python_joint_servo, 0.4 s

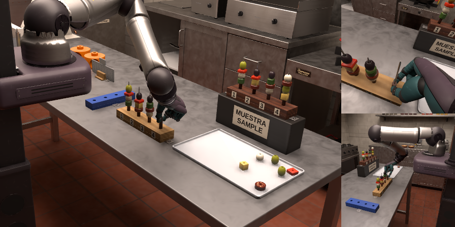R joints -23 89 -57 122 133 96 -105, 409 -45 69, -8 43 -90, 99 11 -4, 2, tips 16 34 124, 17 56 126, 6 45 62, -10 43 56, -22 42 51. Torso joints 856. Base. Camera -319 -1090 657, 54 74 -41, 82 -57 5
arm.servo_j([-0.407, 1.545, -0.992, 2.130, 2.326, 1.677, -1.835])
arm.gripper.move(0.002)
arm.move_thumb(0.016, 0.034, 0.124)
arm.move_index(0.017, 0.056, 0.126)
arm.move_middle(0.006, 0.045, 0.062)
arm.move_ring(-0.010, 0.043, 0.056)
arm.move_little(-0.022, 0.042, 0.051)
torso.move(0.856)
base.move(0.000, 0.000, 0.000)

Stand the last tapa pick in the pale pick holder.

arm.servo_j([-0.388, 1.574, -0.948, 2.100, 2.361, 1.660, -1.848])
arm.gripper.move(0.000)
arm.move_thumb(0.017, 0.042, 0.122)
arm.move_index(0.018, 0.046, 0.123)
arm.move_ring(-0.011, 0.043, 0.055)
